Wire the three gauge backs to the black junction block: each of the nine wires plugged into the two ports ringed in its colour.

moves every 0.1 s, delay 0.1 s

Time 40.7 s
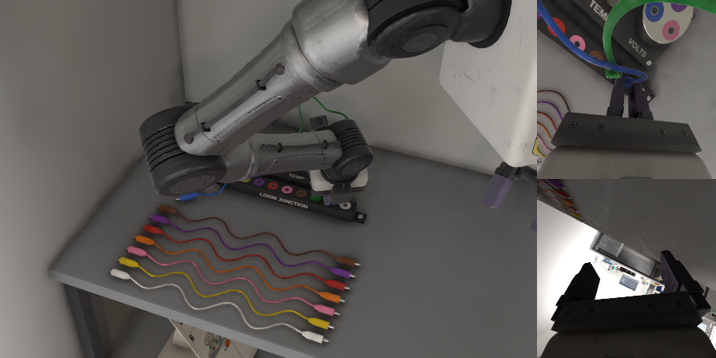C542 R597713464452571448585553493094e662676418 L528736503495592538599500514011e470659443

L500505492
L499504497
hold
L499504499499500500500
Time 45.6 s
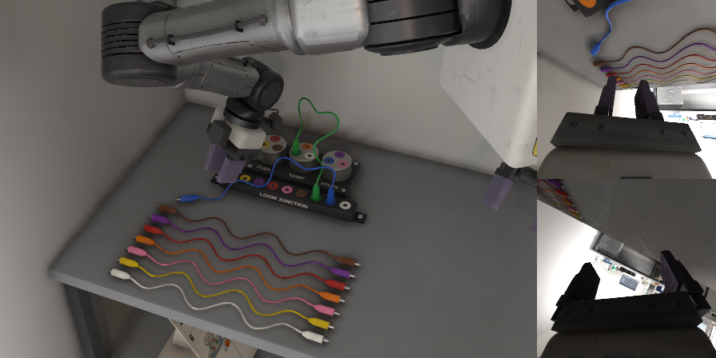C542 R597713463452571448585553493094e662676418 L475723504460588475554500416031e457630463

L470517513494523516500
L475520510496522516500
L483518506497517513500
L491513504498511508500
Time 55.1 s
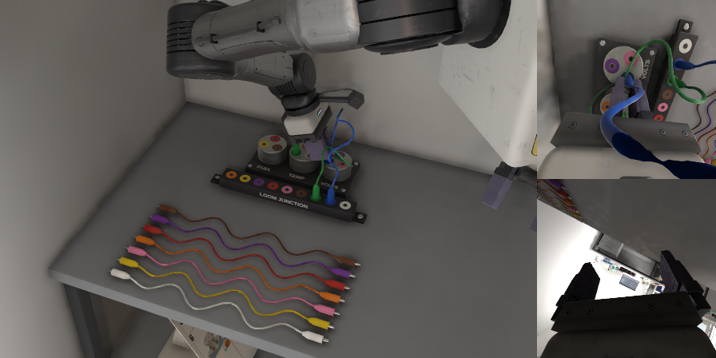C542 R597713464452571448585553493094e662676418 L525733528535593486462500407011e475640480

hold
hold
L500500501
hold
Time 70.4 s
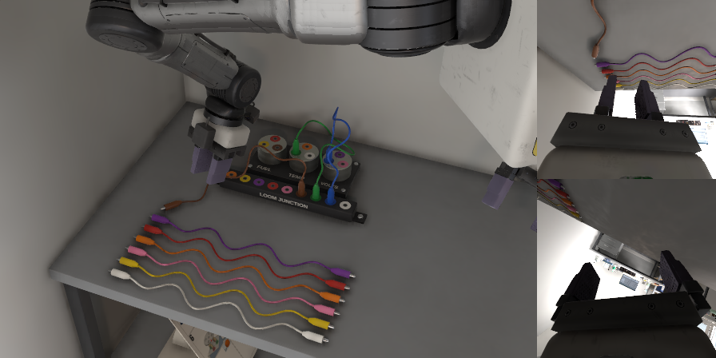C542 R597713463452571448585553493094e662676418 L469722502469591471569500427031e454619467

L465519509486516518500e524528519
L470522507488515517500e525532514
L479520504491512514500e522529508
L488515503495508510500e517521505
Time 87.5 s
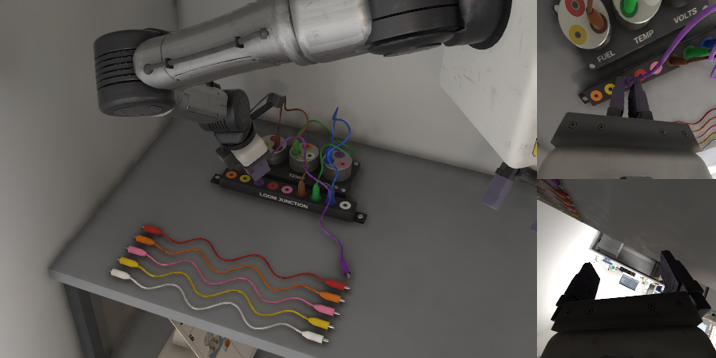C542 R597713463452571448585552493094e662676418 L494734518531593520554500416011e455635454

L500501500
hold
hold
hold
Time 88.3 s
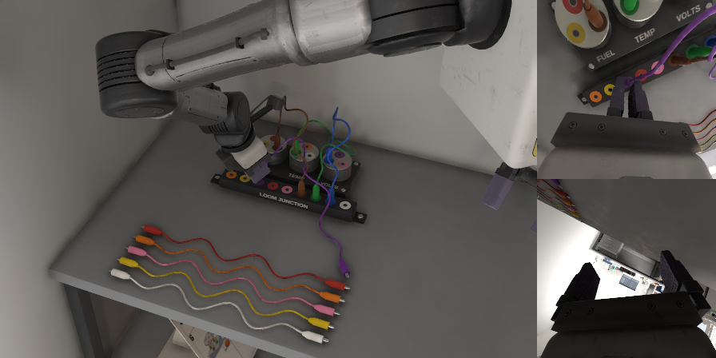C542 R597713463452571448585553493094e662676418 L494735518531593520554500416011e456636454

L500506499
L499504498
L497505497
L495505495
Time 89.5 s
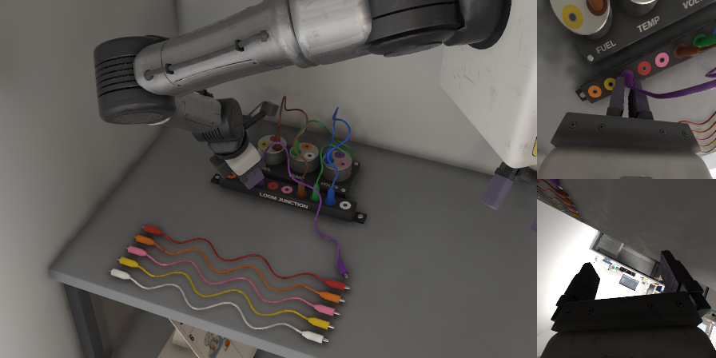C542 R597713463452571448585553493094e662676418 L491737516532592521554500416011e455637452

L501507497
L501509497
L502511496
L502511496
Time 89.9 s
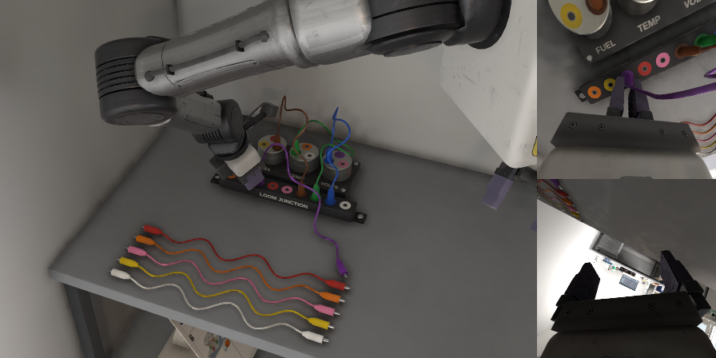C542 R597713463452571448585553493094e662676418 L491738516532592521554501416011e456638452

hold
L502509495
hold
hold
L501505498
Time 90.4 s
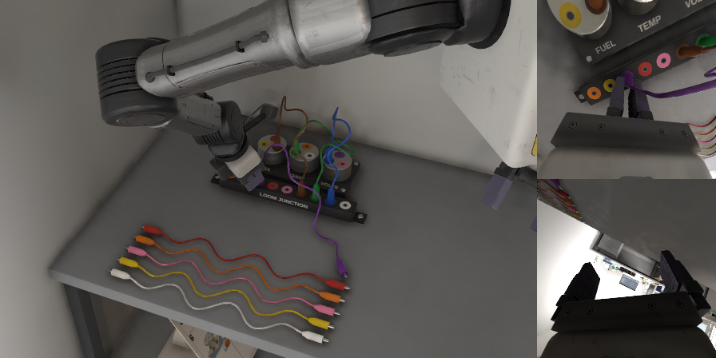C542 R597713464452571448585553493094e662676418 L491738516532592522554501416011e456638452

L500501500498500501510
L500500500499500501506
hold
hold
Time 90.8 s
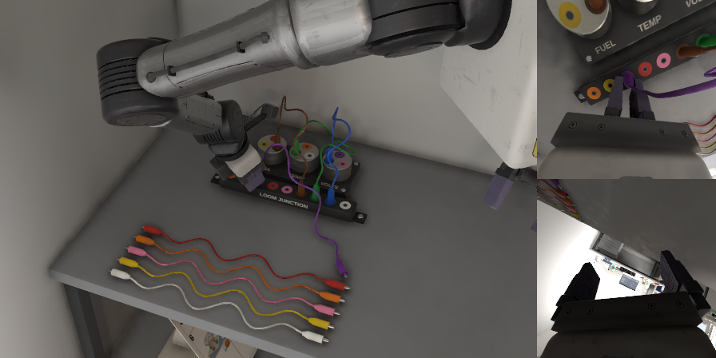C542 R597713463452571448585553493094e662676418 L491738516531593521554500416019e456638452

hold
hold
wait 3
L499496499
L497491498
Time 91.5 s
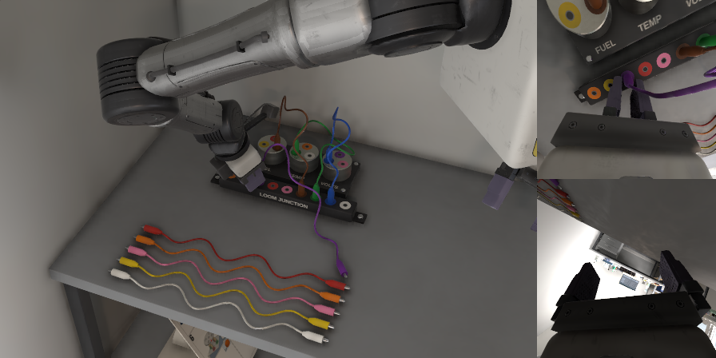C542 R597713463452571448585553493094e662676418 L491738516531593521554500416017e456638452

L494483494499499501500
L493478490497497502514e487480492
L495476481494492506500
L500478474491487510500
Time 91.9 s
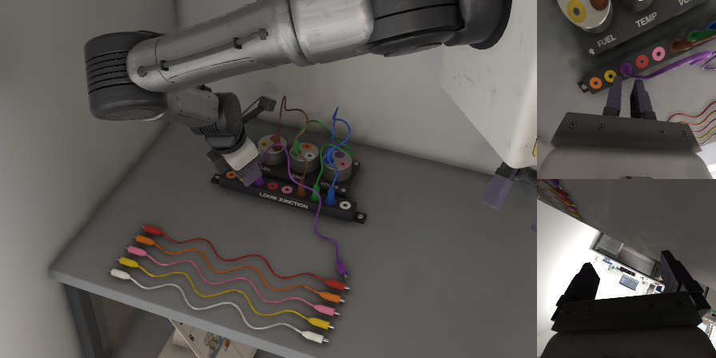C542 R597713463452571448585553493094e662676418 L489732514529594520556500417017e452633450

L508482467489482513500
L515485466487480514500
L521489466485479513500
L526492468484479512500
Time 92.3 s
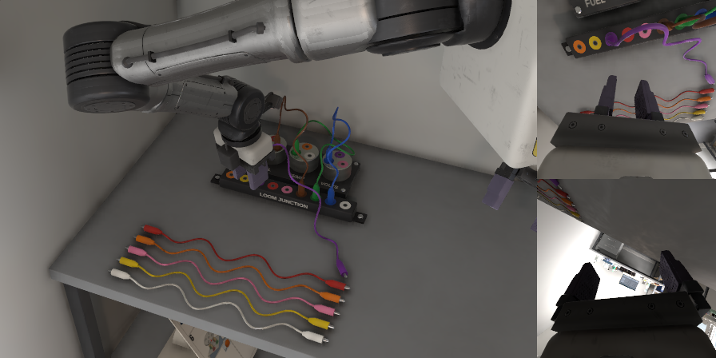C542 R597713463452571448585553493094e662676418 L492724501509599509574500432031e449628445

L530495469483479511500
L533497470482479509500
L533500472481479508500
L533502473480480506500e518519521
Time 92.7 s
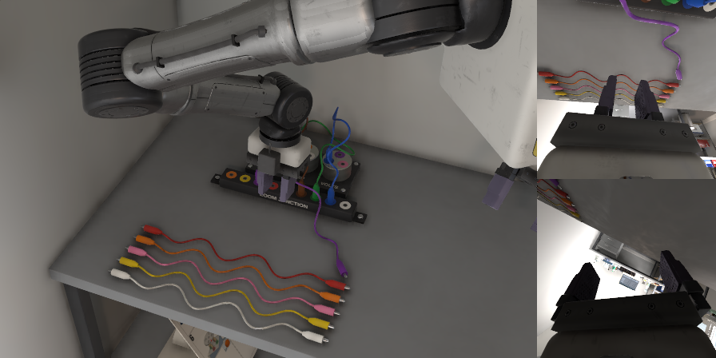C542 R597713463452571448585553493094e662676418 L504721488494599486591500458031e453633449

L534505474480480505500e519519519
L534507475480479504500
L533510476480479502500
L531513477480480500500
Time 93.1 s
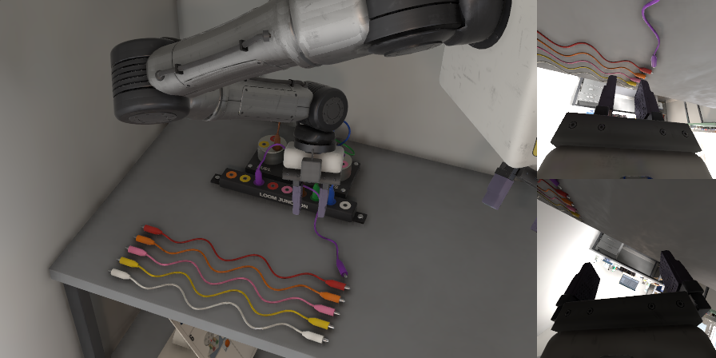C542 R597713463452571448585553493094e662676418 L518723477494590456599500487031e461642457

L527518480481480499500
L523521483482481498500
L516518488486486498500
L509512493491491498500
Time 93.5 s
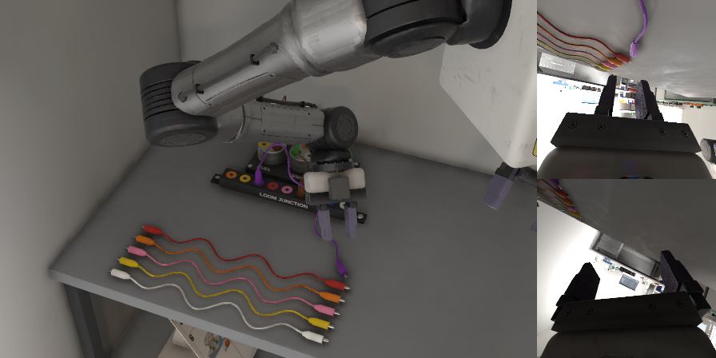C542 R597713463452571448585552493094e662676418 L529730468511574434599500516031e469652457

L503506497
L500502499499498500500
hold
hold
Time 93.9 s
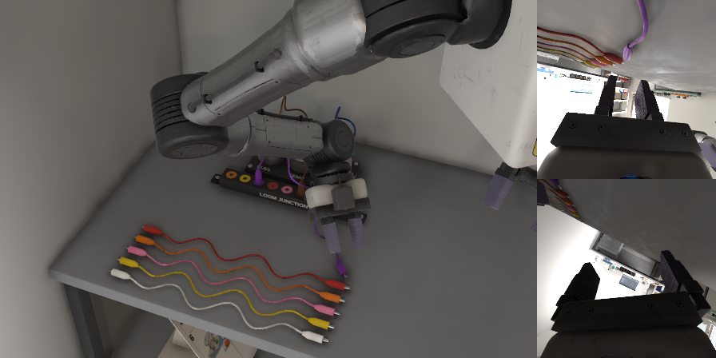C542 R597713463452571448585553493094e662676418 L532733466518568429597500524031e471655456

L500501500501501500493
L499504500501500500500
L499508500
L498513499500499500500
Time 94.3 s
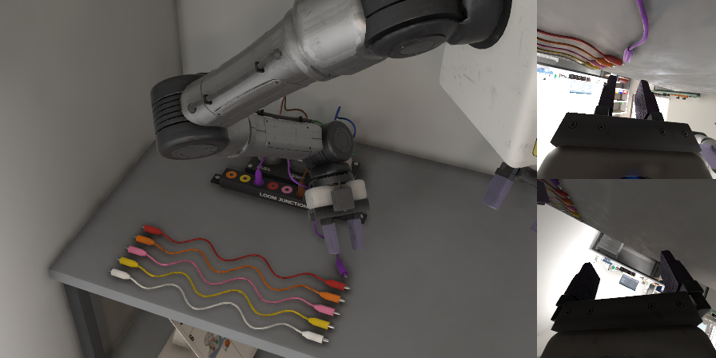C542 R597713463452571448585553493094e662676418 L531734466518568429597500525031e471655456

L498516498500499500500
L498517498
L498515500501499500500
L499511501
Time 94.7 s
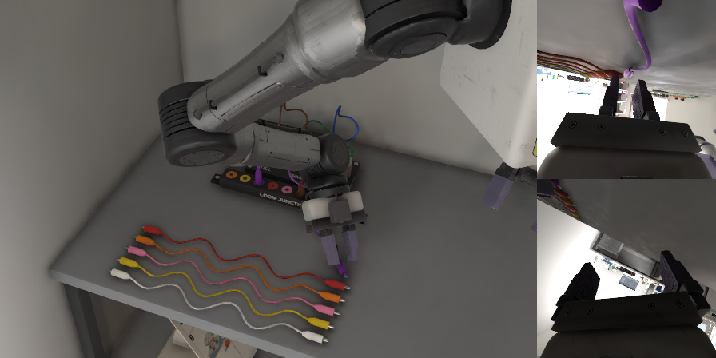C542 R597713463452571448585553493094e662676418 L530741465519568429597500526024e474657455

L500507500
hold
hold
L500500500500500500476
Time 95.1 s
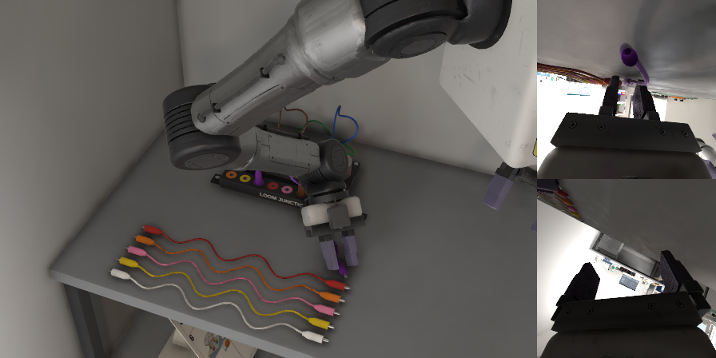C542 R597713463452571448585553493094e662676418 L530743465519569430596500526024e475659455

hold
hold
hold
hold
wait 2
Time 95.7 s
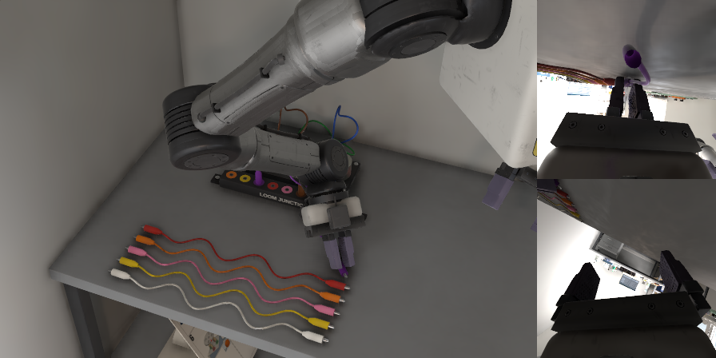C542 R597713463452571448585553493094e662676418 L530743465519569430596500526012e475659455

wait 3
L499495500
L499489501502499501500
L497477504507498503500e481484497
L495467507512496504500e472476493
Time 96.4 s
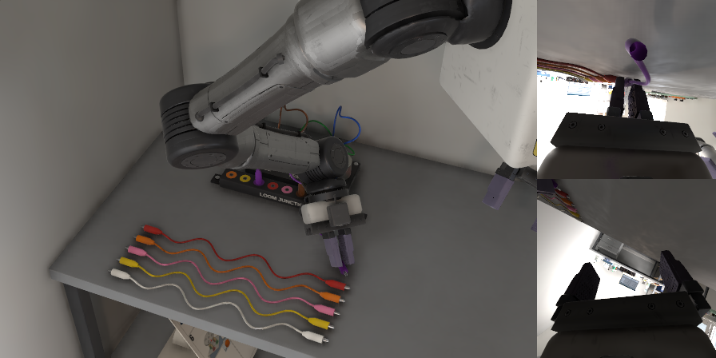C542 R597713463452571448585553493094e662676418 L530741466519570431596500527011e474658455

L493458511518494506500
L493454512521493507500
L494453514523492508500
L495454516523492509500
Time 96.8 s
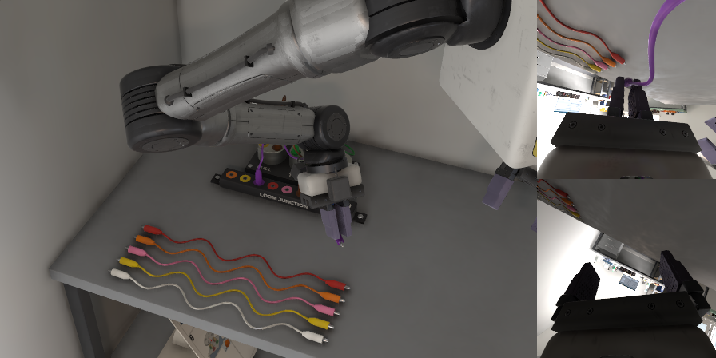C542 R597713463452571448585553493094e662676418 L528725470517586451594501534011e461646450

L496455517522492510500
L497455518522492511500
L499457520522492512500
L501459522522492513500
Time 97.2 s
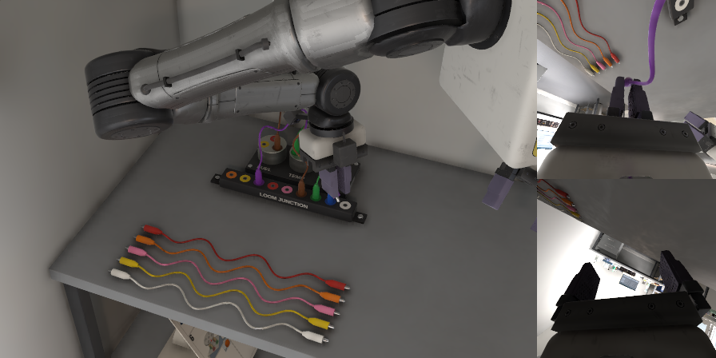C542 R597713463452571448585553493094e662676418 L526705477508598484589500545011e454638445

L505462525522492513500e506500518
L507464528521492513500
L509469534518492513500
L511476539515492511500
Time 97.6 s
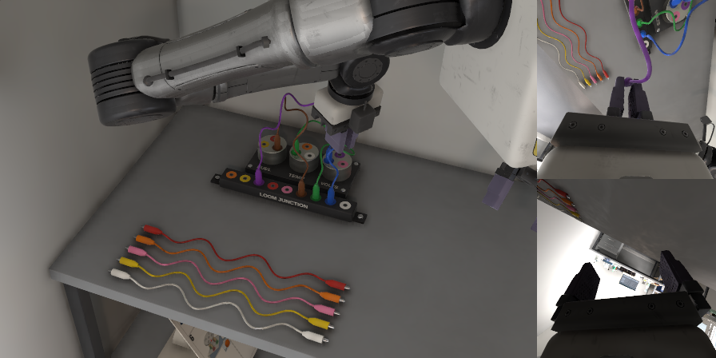C542 R597713463452571448585553493094e662676418 L528688487490598516583500555011e456637452

L514487546510491508500
L515499549505491504500e528507538
L515515549502491501500e527508532
L513529546500491500500e526512523
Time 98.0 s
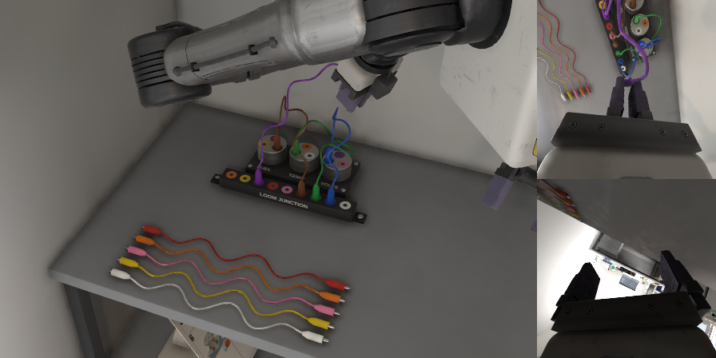C542 R597713463452571448585553493094e662676418 L533682505475593528575500566011e466641468

L508541540500493500500e524515514
L504549534500496500500e521515507
L499555527500498500500e518516502
L495556523e516516500
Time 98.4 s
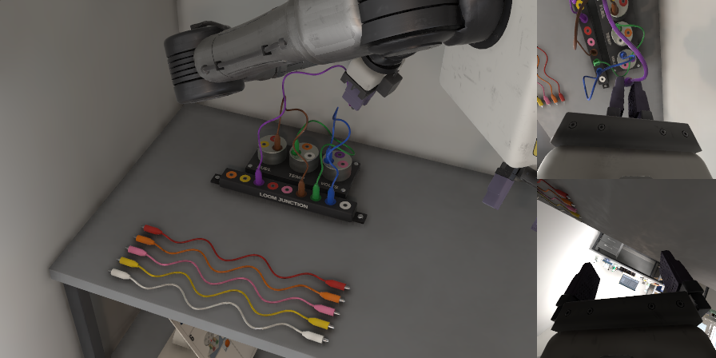C542 R597713463452571448585552493094e662676418 L537698523472593525568501573011e477647475

L492554518e513515498
L492549513e512513497
L494539507e510511496
L497529502e508508496
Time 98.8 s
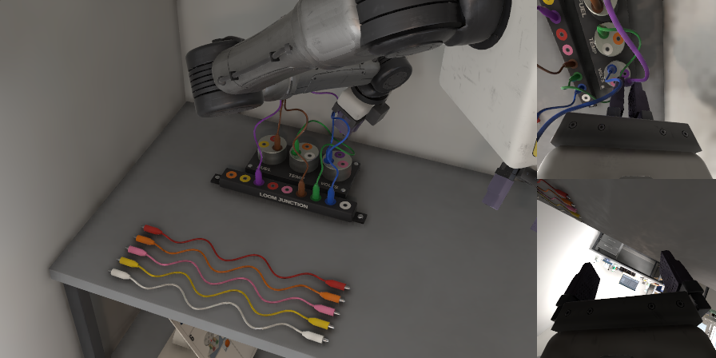C542 R597713463452571448585552493094e662676418 L535720531472593525567501574011e484653475

L498519500e504505497
L499511499
L499505499
hold
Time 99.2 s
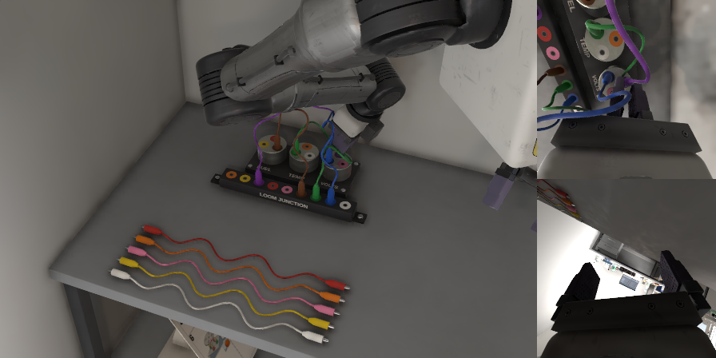C542 R597713463452571448585553493094e662676418 L534729532472593525567500574011e486655474

L500500500
hold
hold
L500503500
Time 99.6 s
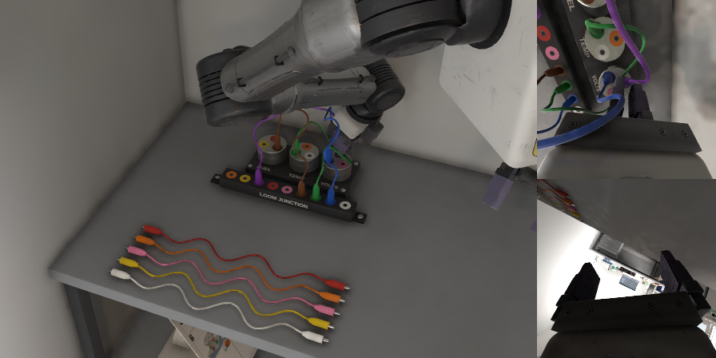C542 R597713463452571448585553493094e662676418 L534729532472593525568500574011e486655474

L500505499
L500506498
L499505499
L500505498
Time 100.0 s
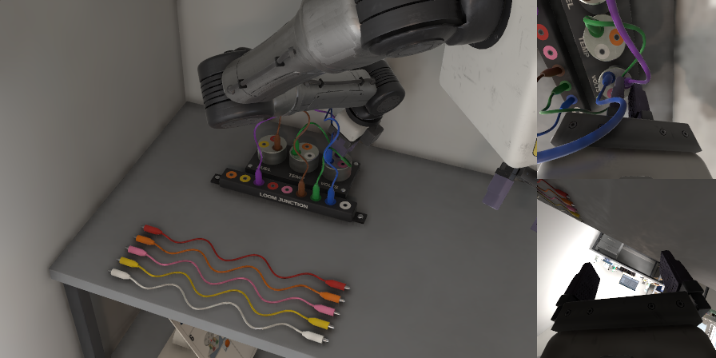C542 R597713463452571448585553493094e662676418 L534730532472593525568500574011e487656474

L501505497
L503505495
L506505493
L508505491499500499500
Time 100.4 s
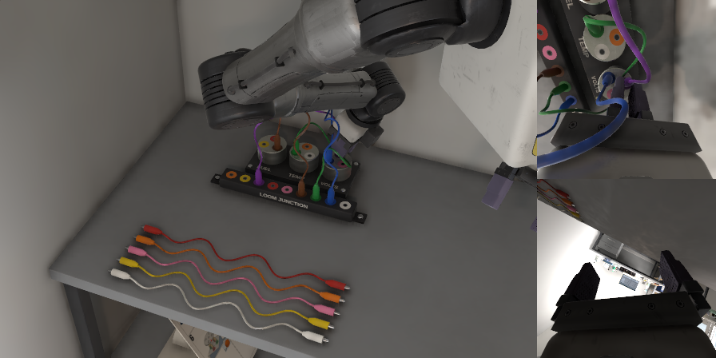C542 R597713464452571448585553493094e662676418 L534731532471592526567500574011e487657474

L509505490
L505505493
L501505497
L499505499
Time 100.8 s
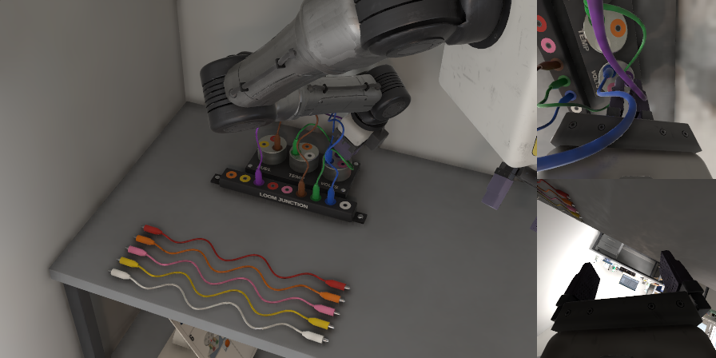C542 R597713463452571448585553493094e662676418 L536731530471592526567500574011e488657473

hold
hold
L499507498
L499509498
L498511498
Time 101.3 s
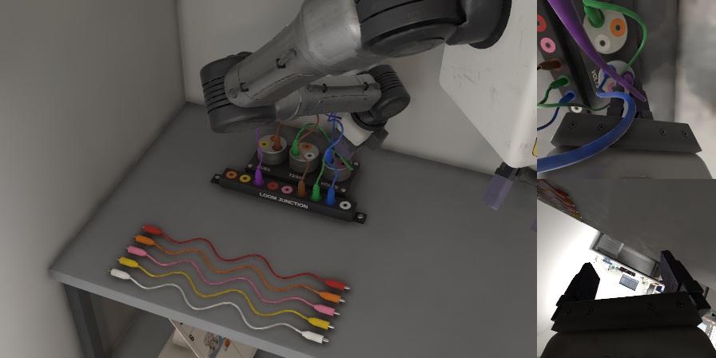C542 R597713463452571448585553493094e662676418 L536731530472592526567500574011e488657473

L498512498
L499511497
hold
hold
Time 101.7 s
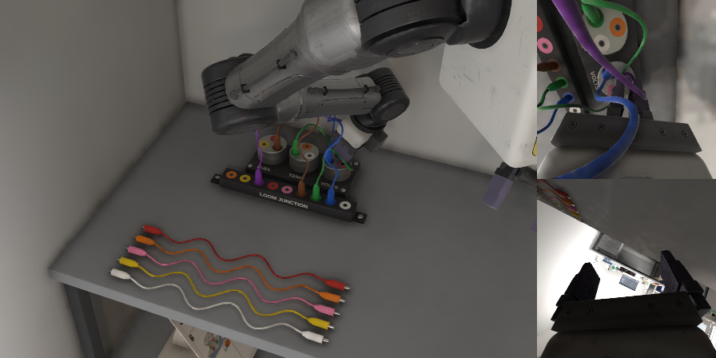C542 R597713463452571448585553493094e662676418 L536732530472592526567500574011e488658473

L500504499
L500501500499500499510
L500500500499500499506
hold
hold
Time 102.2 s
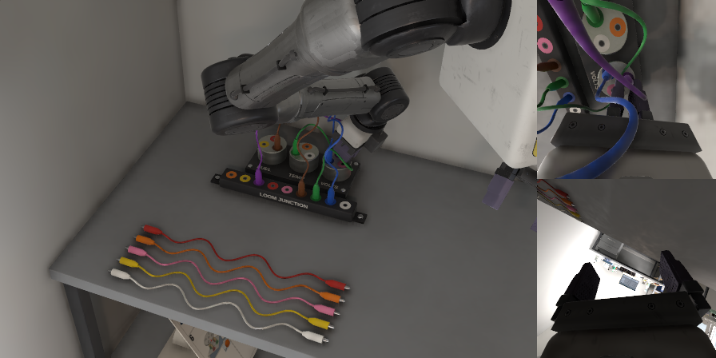C542 R597713463452571448585553493094e662676418 L536732530472592526568500574011e488658473

hold
hold
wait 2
L502496499
L503491498e497495503
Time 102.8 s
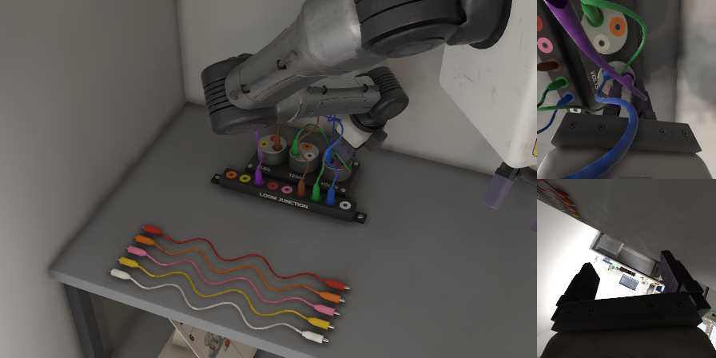C542 R597713463452571448585553493094e662676418 L536732530472593525567500574017e488658473

L506481496
L508473493
L511464489
L513458488e492490505
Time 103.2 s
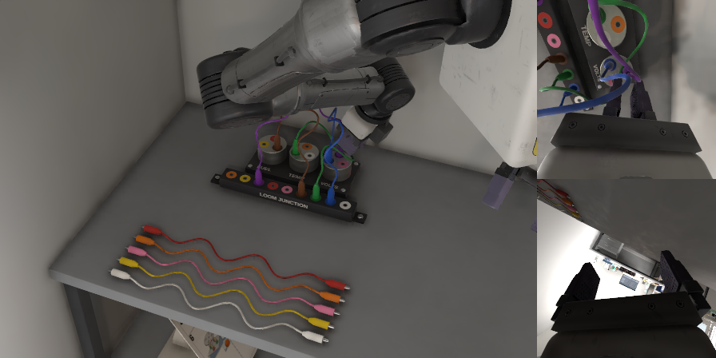C542 R597713463452571448585553493094e662676418 L538725528473593526567500574017e486656473

L514452488e494489508
L514451486500499500514e495490508
L511451481500498500500e496492506
L507455474499497500500e495494502
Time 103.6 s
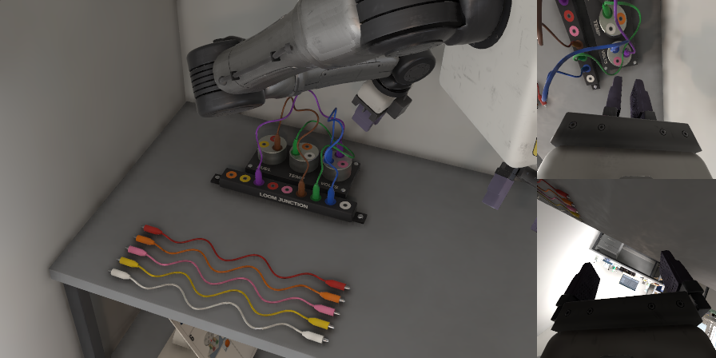C542 R597713463452571448585553493094e662676418 L544705523473593526567499574017e483652476

L500465464499495500500e492498493
L494478455499494500500e488503483
L489494448496493496500e482506471
L487507447493493491500e476507461
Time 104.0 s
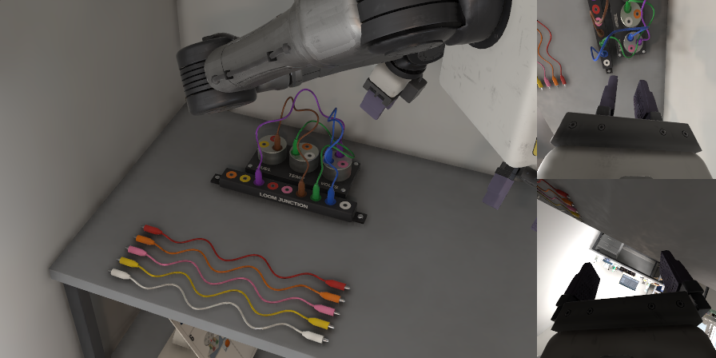C542 R597713463452571448585553493094e662676418 L544690508471593524563500578031e479651473

L486517449489494485500e470503452
L487523453486494480500e466497446
L487528457484494476500e467490444
L488532460485495475500
